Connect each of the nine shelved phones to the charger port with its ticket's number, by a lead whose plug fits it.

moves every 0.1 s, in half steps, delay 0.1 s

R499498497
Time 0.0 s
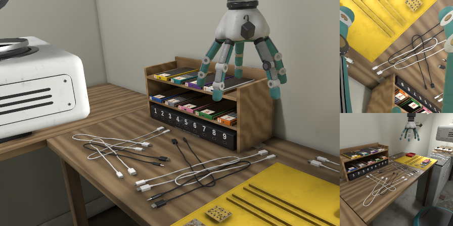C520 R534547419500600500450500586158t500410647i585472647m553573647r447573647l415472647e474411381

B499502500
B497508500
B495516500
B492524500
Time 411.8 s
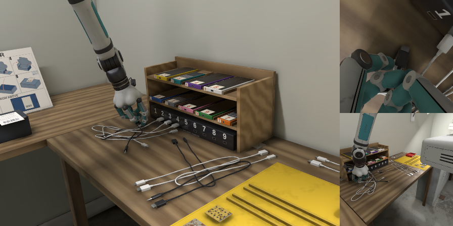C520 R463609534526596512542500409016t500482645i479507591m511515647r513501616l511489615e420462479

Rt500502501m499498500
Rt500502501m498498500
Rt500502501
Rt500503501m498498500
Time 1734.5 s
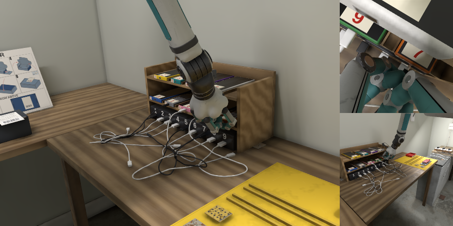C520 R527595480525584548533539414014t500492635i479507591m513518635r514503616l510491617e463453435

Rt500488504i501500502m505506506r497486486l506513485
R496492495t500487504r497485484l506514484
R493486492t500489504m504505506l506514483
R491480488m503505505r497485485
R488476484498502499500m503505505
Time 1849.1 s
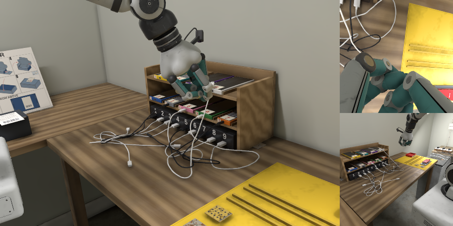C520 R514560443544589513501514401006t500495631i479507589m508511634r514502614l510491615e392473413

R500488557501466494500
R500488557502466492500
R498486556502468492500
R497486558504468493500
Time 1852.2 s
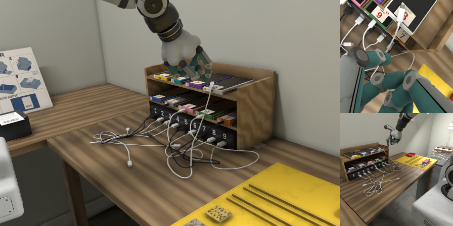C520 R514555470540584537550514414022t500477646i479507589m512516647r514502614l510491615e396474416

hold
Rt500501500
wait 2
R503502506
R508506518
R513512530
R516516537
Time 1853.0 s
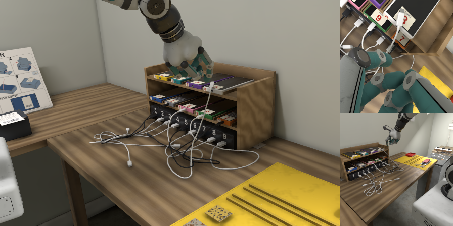C520 R516557474540584537550514414022t500477646i479507589m512516647r514502614l510491615e399475417

R517518539
R517516539
R514512533
R509508521
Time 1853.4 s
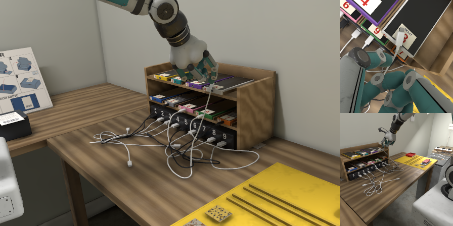C520 R520560482540584537550514414022t500477646i479507589m512516647r514502614l510491615e404477421

R503502511501500498500
hold
R499498497
hold
hold
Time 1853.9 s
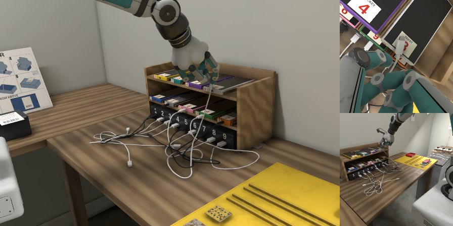C520 R521561484540584537550514414022t500477646i479507589m512516647r514502614l510491615e406477422

hold
Rm497497500
hold
hold
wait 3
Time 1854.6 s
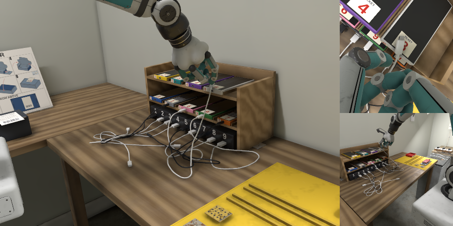C520 R521561484540584537550514414019t500477646i479507589m509513647r514502614l510491615e406477422

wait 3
R500504500505498496500t500500499r499495496l502504496
R501508503512496491500
R503514504519496486500
R503518506521496482500t500501499r499496496l502504496
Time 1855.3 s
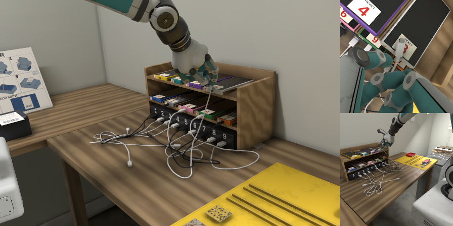C520 R521563485543579543552516416019t500477645i479507590m509513647r514502615l510491616e406477421

R504518505518496485500t500502499
R505516503513496489500t500502499
R503514502508498493500t500502499
R503512502t500501499
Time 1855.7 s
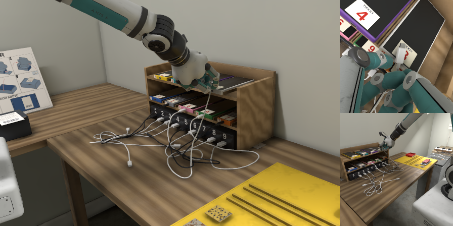C520 R523567487550569553556521420018t500479644i479507590m509513647r514502615l510491616e407477421

R503508502t500501499
R502504501t500501499
R500504500
hold
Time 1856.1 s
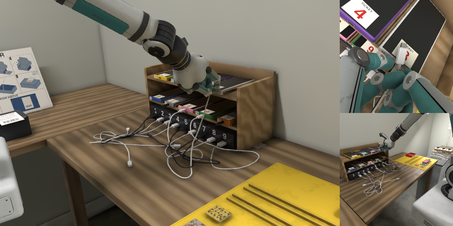C520 R523568487550568553556521420016t500481643i479507590m509512646r514502615l510491616e408478421

R499502502
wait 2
R500502504
R500504504499496502500
R500504504m500501500
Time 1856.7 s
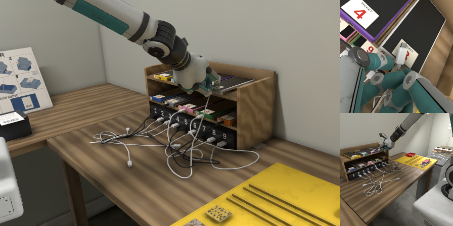C520 R523568487550568553557521420016t500481643i479507590m509512646r514502615l510491616e408478421

R501506507497496501500
hold
hold
R498506503501498503500
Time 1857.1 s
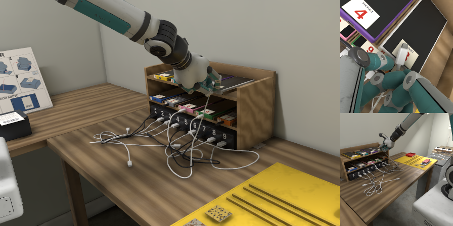C520 R524568487549569553558520421016t500481643i479507590m509512645r514502615l510491616e408478422

Rm500500501
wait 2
R498504503
R498502503
R498500503
R497498501
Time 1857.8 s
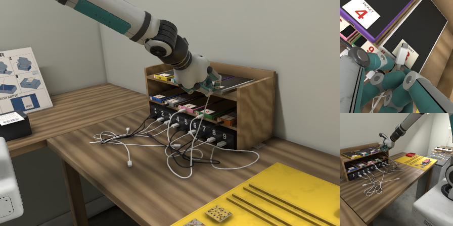C520 R523568487549569554558520421016t500481643i479507590m509512645r514502615l510491616e408478421

R497498501496502503500
R497496501493504505500
R496496503490508510500
R497496501485512515500
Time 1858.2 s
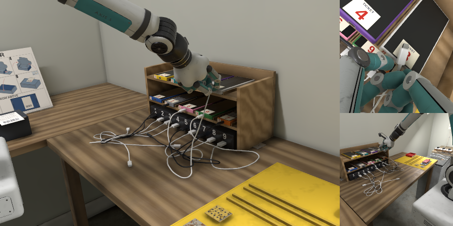C520 R523568488548571551557519420016t500481643i479507590m509512646r514502615l510491616e408478422

R497496501482514515500
R497494501482514515500
R497494501482514515500
R497496501483514514500
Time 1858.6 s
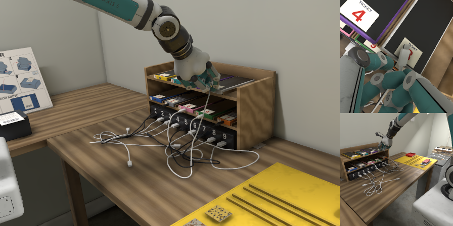C520 R523568488544582537547515413016t500481643i479507590m509512646r514502615l510491616e409479424

R500500500490512510500
R501502498494506506500
R499502497
R499504497
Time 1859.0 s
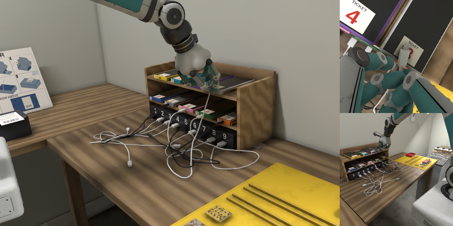C520 R523568488540588526539510408016t500481643i479507590m509512646r514502615l510491616e412481427

hold
hold
hold
hold
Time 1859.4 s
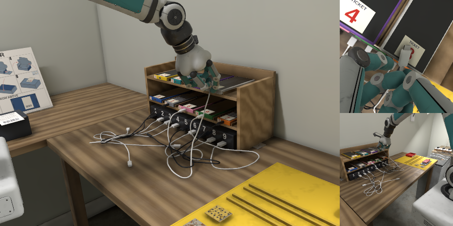C520 R523569488540588526539510408016t500481643i479507590m509512646r514502615l510491616e412481427

Rt500502502m498498500
hold
Rt500503501
Rt500505499m499498500
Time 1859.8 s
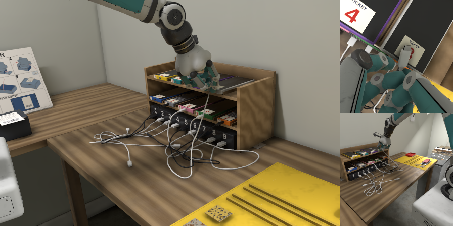C520 R523569488540588526539510408014t500482645i479507590m508511646r514502615l510491616e412481427

Rt500506498m499498500
Rm499498500
hold
Rt500499500m499498500
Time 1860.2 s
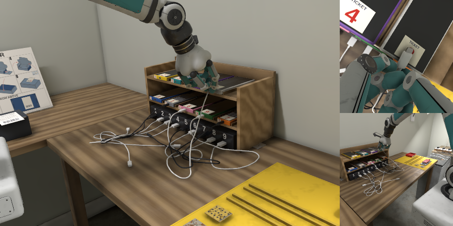C520 R523569488540588526539510408009t500488643i479507590m507509646r514502615l510491616e412481427

Rt500497500m499499500
hold
Rt500499500
Rt500501499
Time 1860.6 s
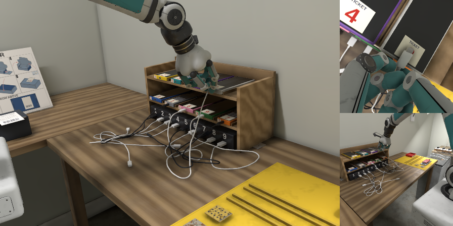C520 R523569488540588526539510408010t500486643i479507590m506508646r514502615l510491616e412481427

hold
R498498499
hold
R500498500t500501499
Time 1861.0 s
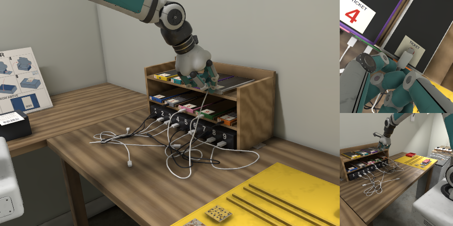C520 R523569488540588526539510408009t500487642i479507590m506508646r514502615l510491616e412481427

R499498502
hold
Rt500501499
hold
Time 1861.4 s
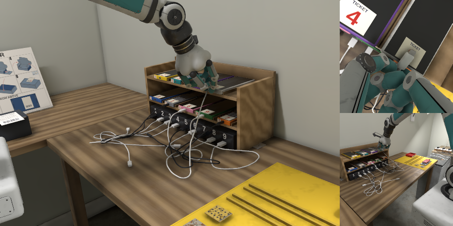C520 R523569489540588526539510408008t500488641i479507590m506508646r514502615l510491616e412481428

Rt500501499
Rt500501499
hold
Rt500501499
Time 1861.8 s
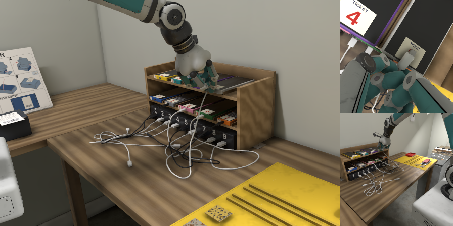C520 R523569489540588526539510408007t500489640i479507590m506508646r514502615l510491616e412481428

R498498499498502499500t500501499
R500498500496504495500t500501499
R500498500492504493500t500501499
R498500499490506492500t500501499
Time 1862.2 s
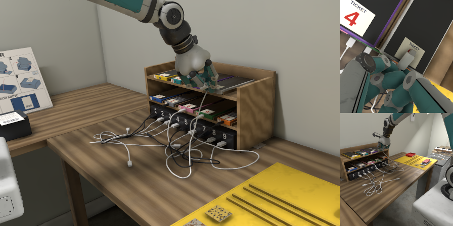C520 R523569489542588523537507407007t500490639i479507590m506508646r514502615l510491616e412481428

R498500499490508490500
R497500501491506491500t500501498
R497498501492504493500t500501499
R498498499494504494500t500501500
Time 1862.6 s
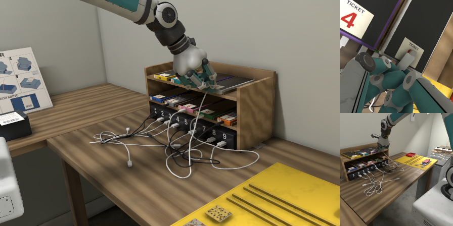C520 R523569489549586514533497406006t500491637i479507590m506508646r514502615l510491616e410480430

hold
R499498497t500500501
hold
Rt500498500
